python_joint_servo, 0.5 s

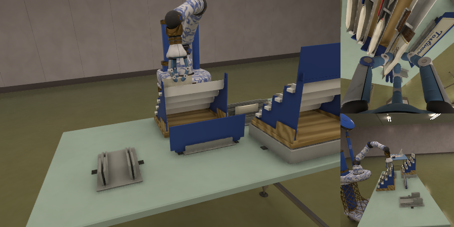R joints -13 42 -56 83 41 68 -48, 572 -192 260, 14 -1 -99, 99 0 14, 21, tips 0 -20 147, 16 9 147, -16 9 147. Torso joints 522. Base. Camera 1552 -500 492, -90 24 -36, 28 96 -7
arm.servo_j([-0.227, 0.728, -0.973, 1.451, 0.713, 1.181, -0.830])
arm.gripper.move(0.021)
arm.move_thumb(0.000, -0.020, 0.147)
arm.move_index(0.016, 0.009, 0.147)
arm.move_middle(-0.016, 0.009, 0.147)
torso.move(0.522)
base.move(0.000, 0.000, 0.000)

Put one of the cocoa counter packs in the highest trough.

arm.servo_j([-0.235, 0.751, -0.983, 1.477, 0.745, 1.156, -0.854])
arm.gripper.move(0.020)
arm.move_thumb(0.000, -0.019, 0.147)
arm.move_index(0.015, 0.008, 0.147)
arm.move_middle(-0.015, 0.008, 0.147)
